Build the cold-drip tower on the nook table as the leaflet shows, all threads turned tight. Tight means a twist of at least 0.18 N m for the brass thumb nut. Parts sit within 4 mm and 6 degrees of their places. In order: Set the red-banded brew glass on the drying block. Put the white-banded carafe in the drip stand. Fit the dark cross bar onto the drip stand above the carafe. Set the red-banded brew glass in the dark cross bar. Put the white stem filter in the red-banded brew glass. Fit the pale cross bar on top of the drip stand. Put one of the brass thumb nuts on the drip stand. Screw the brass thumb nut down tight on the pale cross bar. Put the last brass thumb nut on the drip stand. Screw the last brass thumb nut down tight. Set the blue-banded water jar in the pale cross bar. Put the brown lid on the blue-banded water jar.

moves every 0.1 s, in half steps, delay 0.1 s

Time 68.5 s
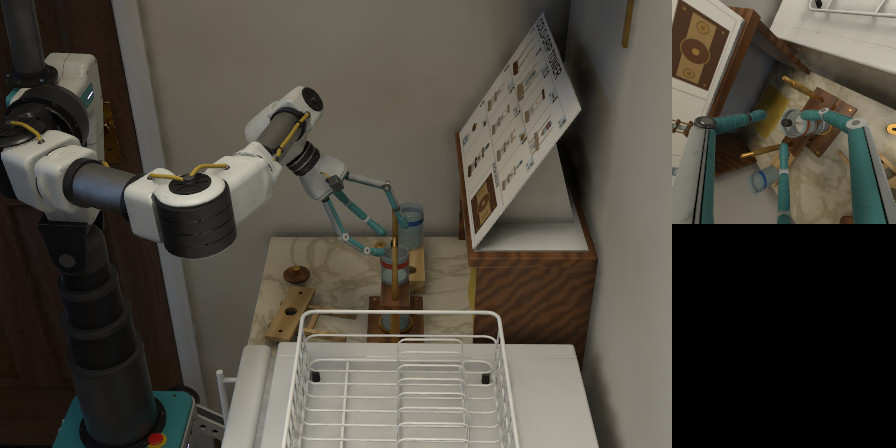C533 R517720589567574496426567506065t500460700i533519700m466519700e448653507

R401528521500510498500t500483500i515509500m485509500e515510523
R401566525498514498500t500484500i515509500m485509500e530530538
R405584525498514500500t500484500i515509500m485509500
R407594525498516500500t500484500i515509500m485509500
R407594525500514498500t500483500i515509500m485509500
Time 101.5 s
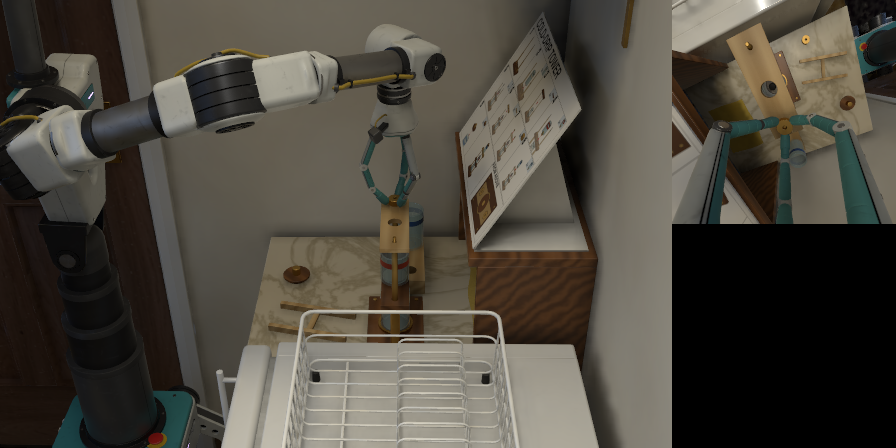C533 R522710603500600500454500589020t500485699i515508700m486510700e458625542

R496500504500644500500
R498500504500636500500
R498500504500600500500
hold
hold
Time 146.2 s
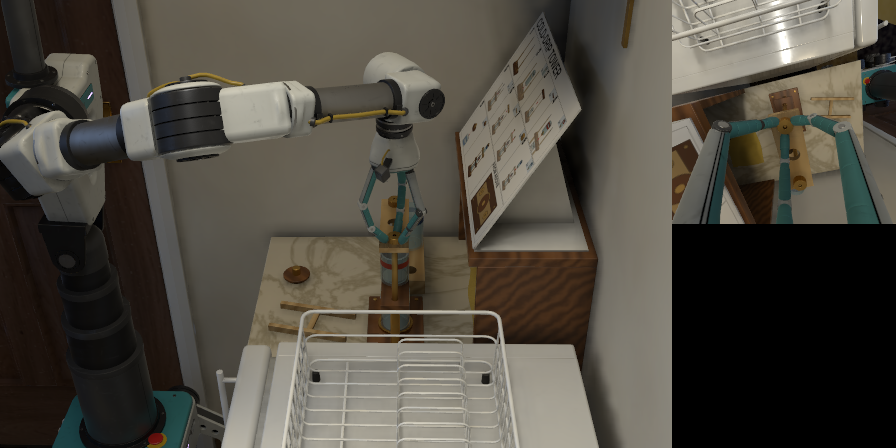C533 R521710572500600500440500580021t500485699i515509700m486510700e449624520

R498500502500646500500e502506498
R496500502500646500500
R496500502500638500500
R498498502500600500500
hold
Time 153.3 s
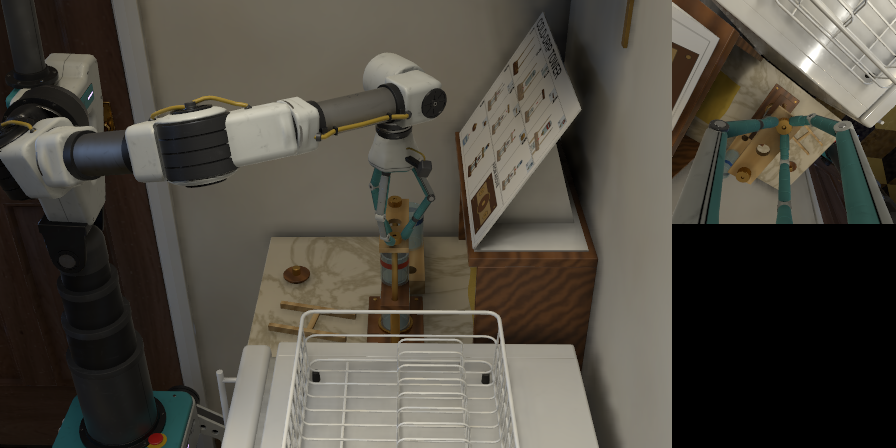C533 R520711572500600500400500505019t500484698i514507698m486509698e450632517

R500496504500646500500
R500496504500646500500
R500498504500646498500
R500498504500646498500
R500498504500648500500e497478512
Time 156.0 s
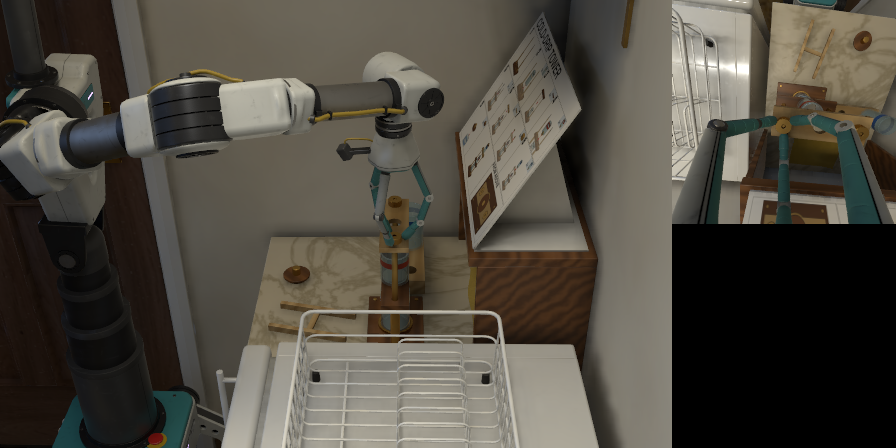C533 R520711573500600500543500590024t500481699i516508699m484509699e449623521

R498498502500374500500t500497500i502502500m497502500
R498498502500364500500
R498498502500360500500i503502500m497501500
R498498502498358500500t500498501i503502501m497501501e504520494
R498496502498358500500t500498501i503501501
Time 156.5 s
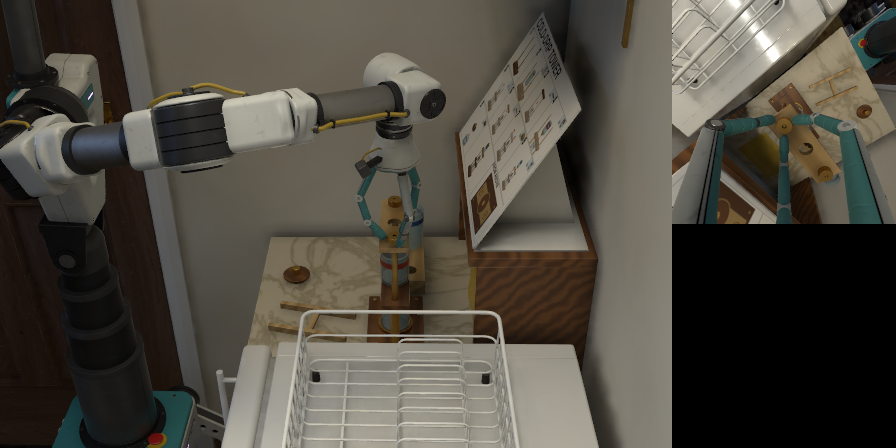C533 R520711573500600500459500591032t500478699i518511699m480511699e450628519

R498498502498358500500
R498498502500358500500t500499500
R498498502500358500500i501501500e504518494
R498498502500358500500m500501500
R496496504500358500500
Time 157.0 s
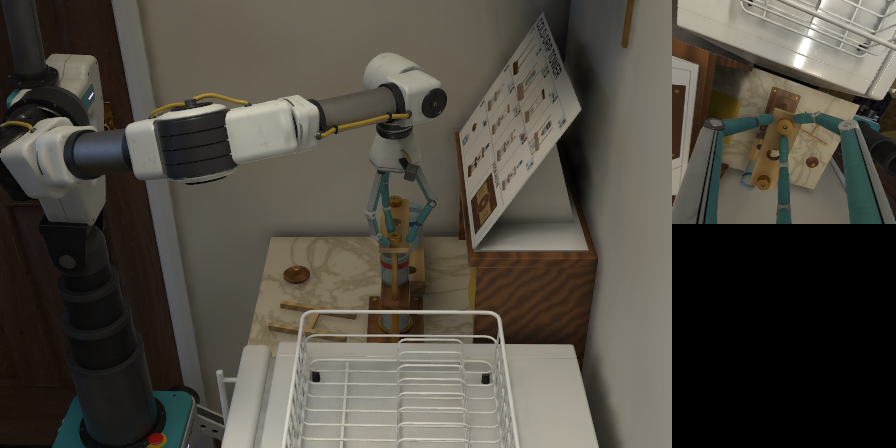C533 R521711573500600500401500516036t500476699i521512700m479512700e450631518

R496498502500356500500
R498498502500356500500
R498498502500358500500
R498496502500358500500e504516498
R498496504500358500500
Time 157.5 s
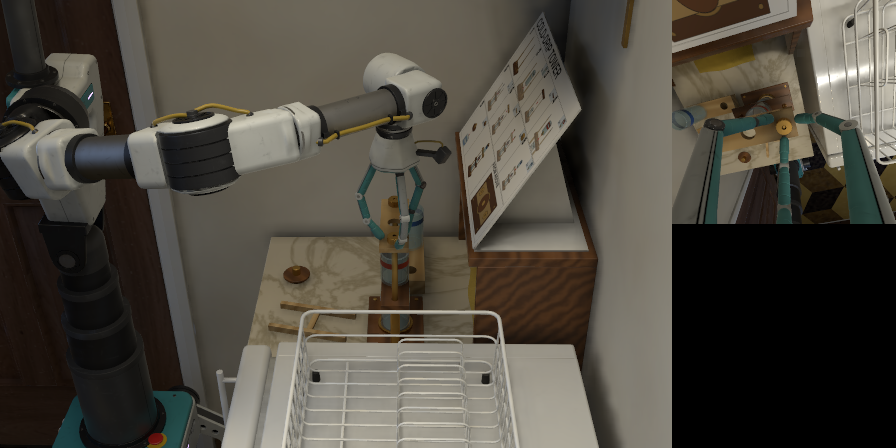C533 R520711573500600500433500426037t500475699i521513700m479513700e451635517

R498498502500358500500
R498498502500358500500
R498498502500358500500e502510498
R498498502500358500500
R498496504500358500500
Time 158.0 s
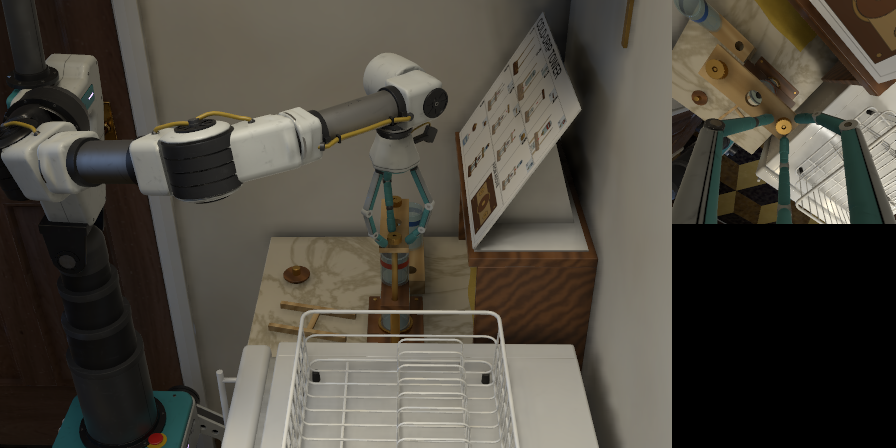C533 R520711573500600500525500403037t500475699i521513700m479513700e451637516

R498498504500358500500
R498498502500358500500
R498498502500358500500
R498498502500362500500
R498498502500386500500
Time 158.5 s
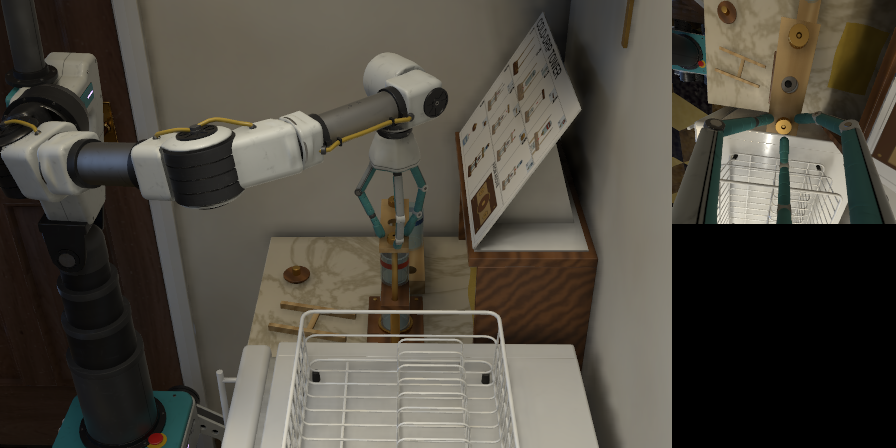C533 R520711573500600500594500467037t500475699i521513700m479513700e452639516

R498496502500416500500
R498496502500450500500e498500498
hold
R498498502
hold
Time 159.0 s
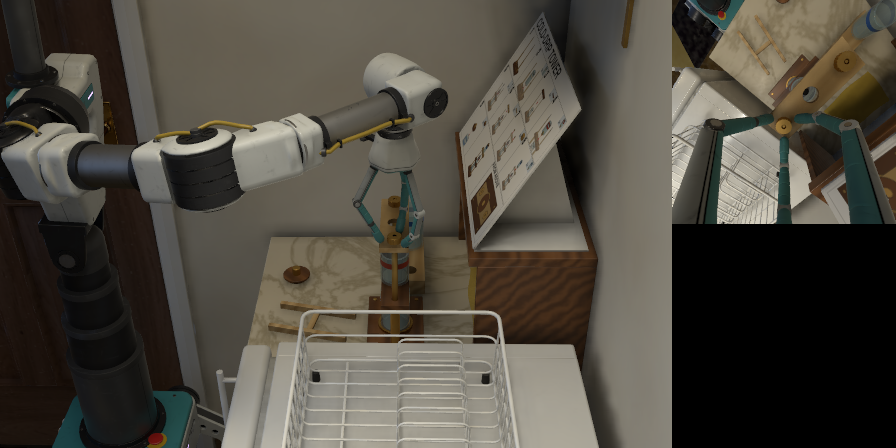C533 R520711573500600500599500514037t500475699i521513700m479513700e452641515

hold
R498498502498502498500t500503500i498498500m502498500
R498498502498504498500t500508500i493495500m504497500
R498498502500506500500t500505500i496497500m504497500
R498498502500508500500t500505500i495498500m504497500
R498498502500514500500t500499500i496498500m504497500
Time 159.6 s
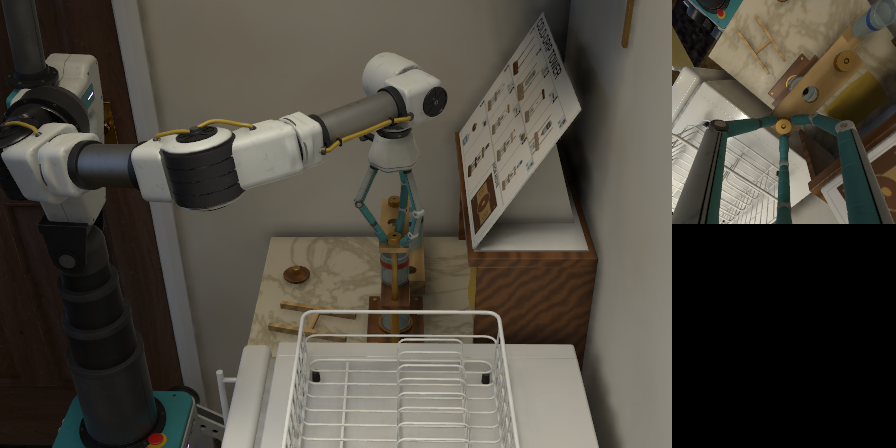C533 R520711573500600500599500513026t500481700i516509700m482510700e452640515

R498498502500528500500t500501500i499499500m501500500
R498498502500564500500t500506498i493496497m506497498
R498498502500600500500t500510497i488494495m511494496
R498498502500628500500t500508497i489495496m509494496
R498496502500640500500t500509497i488494496m510493496e498488502
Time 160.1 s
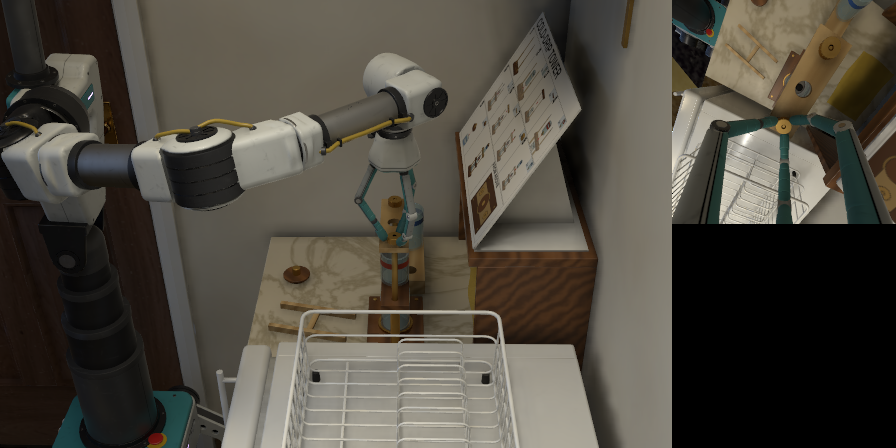C533 R520711573500600500599500483021t500483699i515508699m486509699e452640516

R498496502500646498500t500511497i486493495m511491495
R498496502500648498500
R498496504500648498500i486494495
R498496502500648500500
R498496502500646500500
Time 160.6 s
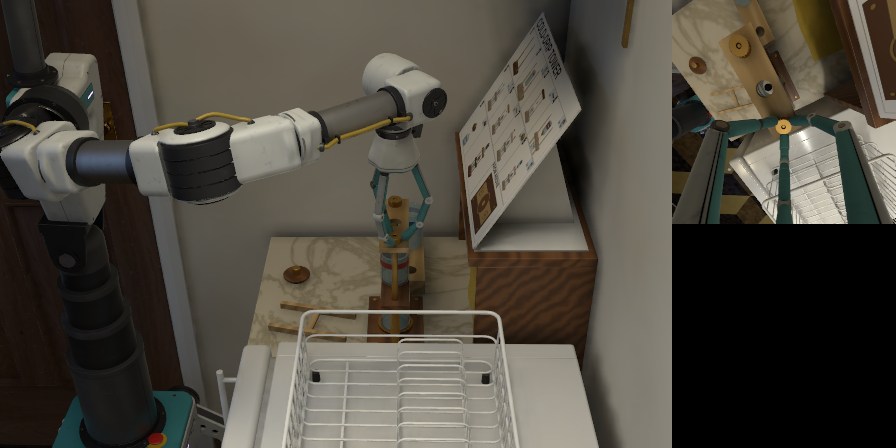C533 R520711572500600500540500408020t500483699i514508699m487509699e451638516

R498496502500646500500e498486504
R498496504500646500500
R498496502500648500500
R498496504500648500500
R498496502500648498500
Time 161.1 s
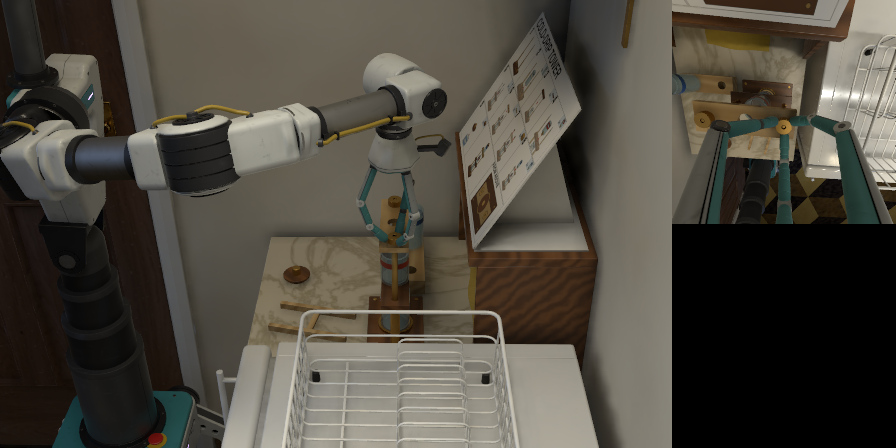C533 R520711573500600500443500418020t500484699i514508699m486509699e451635516

R498496502498646500500e498484506
R498498502498646500500
R500498504500648500500
R500498502500648498500
R498496502500648498500t500509497i487491495m512490495
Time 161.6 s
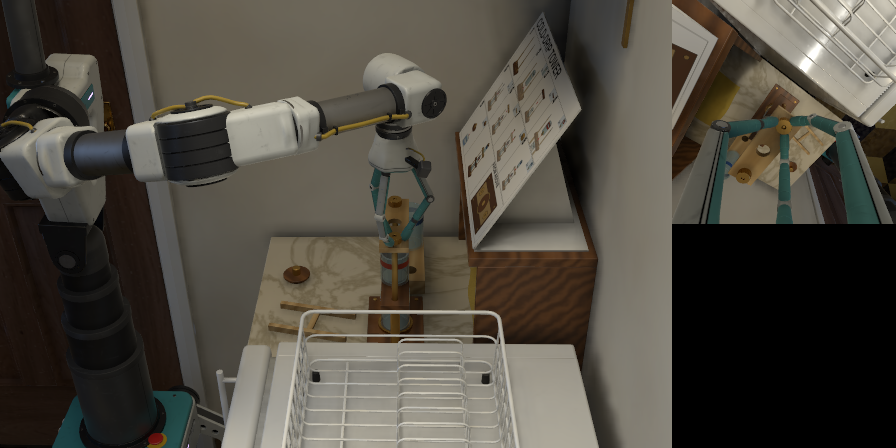C533 R520711573500600500400500506020t500484699i514509699m486509699e450632517

R498496502500646500500t500511496i485490494m514488494e500484508
R498498502500646500500t500512496i482489493m516487493
R500498502500648500500t500514495i480489492m518486492
R498498502500648500500
R500496502500648500500e498482510
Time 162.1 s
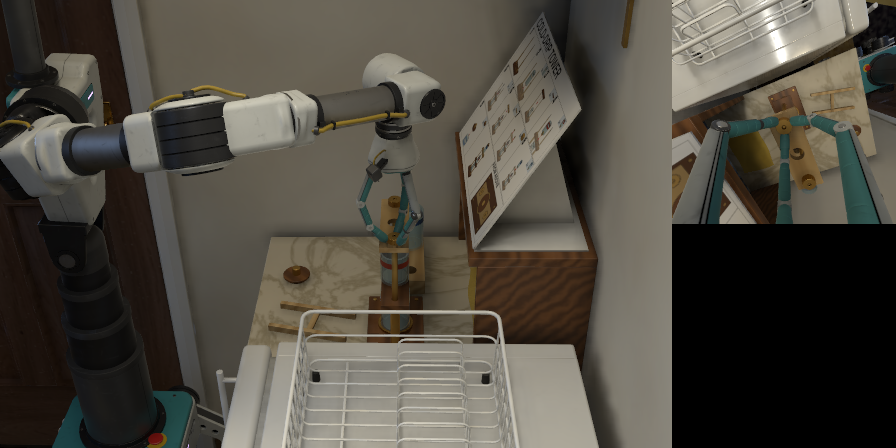C533 R520711573500600500453500588019t500484699i514508699m487509699e450628518

R498496502500646500500m517486492
R498496502500640500500t500512496i483491494m514488494
R498496502500602498500t500513496i481489493m515487493
R498496502500558500500t500509497i486493495m510490495
hold
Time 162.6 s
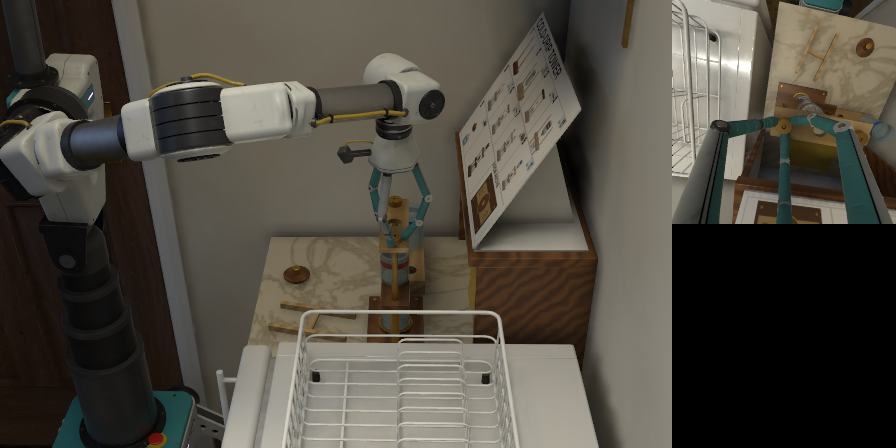C533 R520711573500600500546500589019t500484699i514508699m487509699e449624520

hold
Rt500510497
hold
Rt500505499i493496498m505495498
R498498502498498498500t500499500i500499500m501500500
R498498502500490498500i501500500m499500500
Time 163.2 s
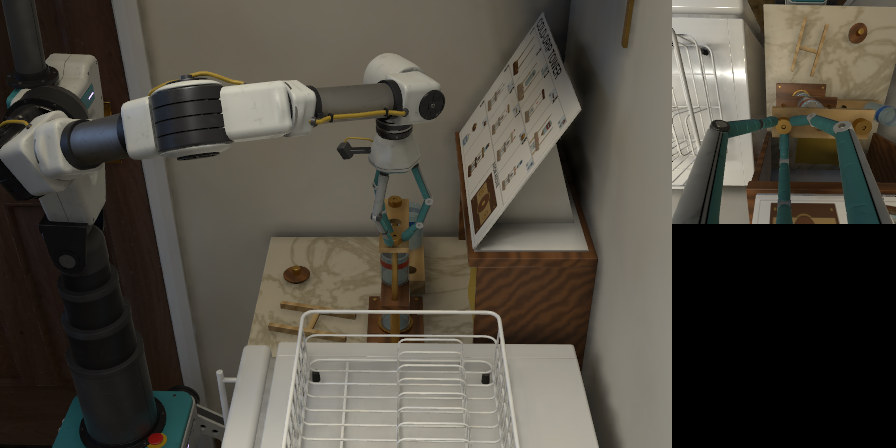C533 R520711573500600500554500584021t500483699i515508699m486509699e449624520

R498498502500480500500t500498500i501501500m499501500
R498498500500452500500t500498500i501501500m498501500
R498498500500416500500t500498500i502501500m498501500
R498498502498384500500t500496500i506503500m495502500e504514496
R498496502500366500500t500496500m495502500
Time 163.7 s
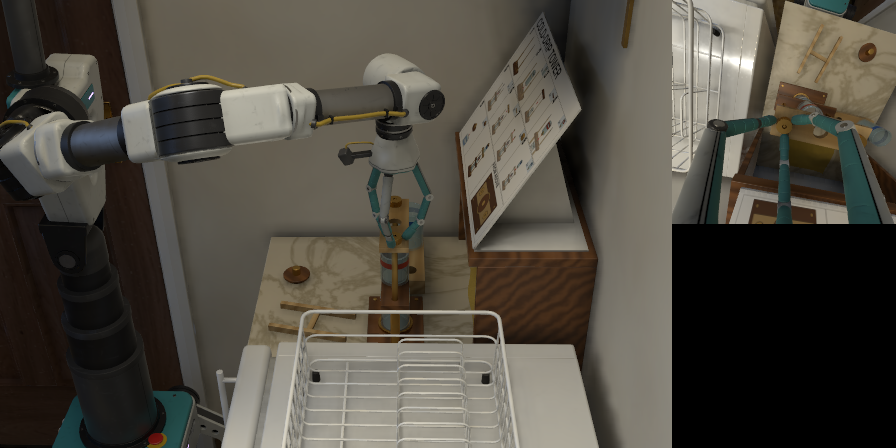C533 R520711573500600500527500596027t500480699i518510700m484510699e449625520

R498496504498360500500i503502500
R498498504500358500500
R498498502500358500500t500499501
R498498502500358500500
R498498502500358500500t500499500m499500500
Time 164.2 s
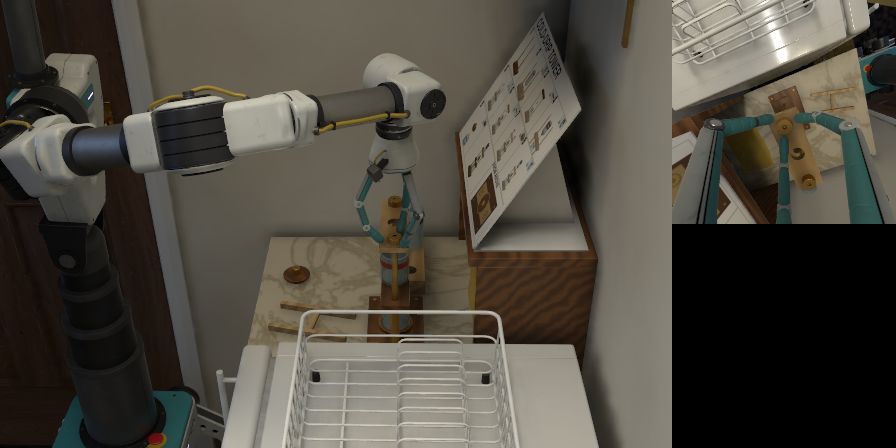C533 R520711573500600500436500576037t500475700i522512700m479512699e450629518

R498498504498356500500e504518496
R498498502498356500500
R498496502500356500500
R496496502500358500500
R498496502500358500500
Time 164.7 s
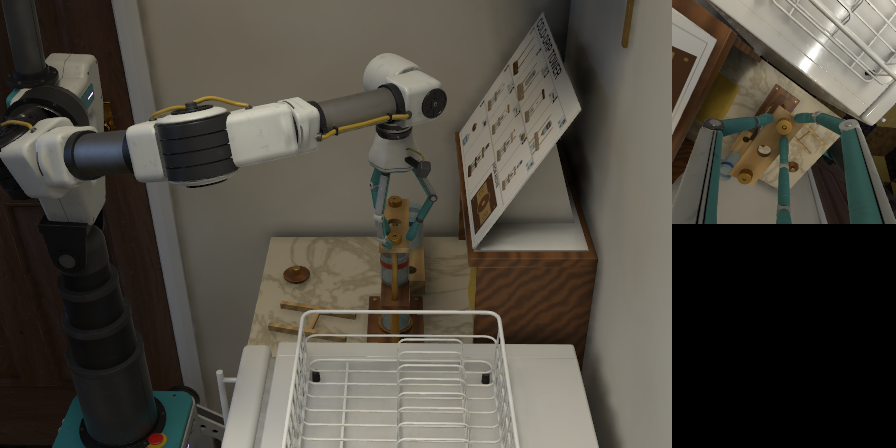C533 R520711573500600500401500487037t500475699i522512700m478512699e451632517

R498498502500358500500e502514496
R498498504500356500500
R498498504500356500500
R498498502500356500500
R498498502500358500500
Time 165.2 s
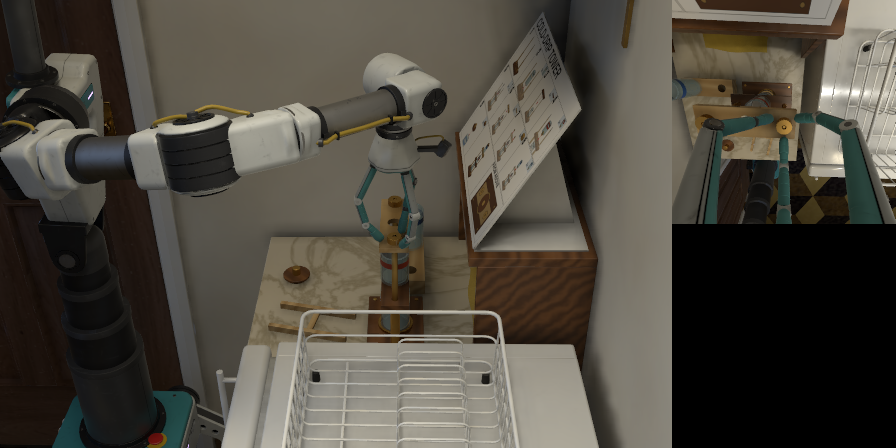C533 R520711573500600500456500410037t500475699i522512700m478512699e451635516

R498498502500358500500
R498496502500358500500e502512498
R498498502500356500500
R498498502500356500500
R498498504500356500500
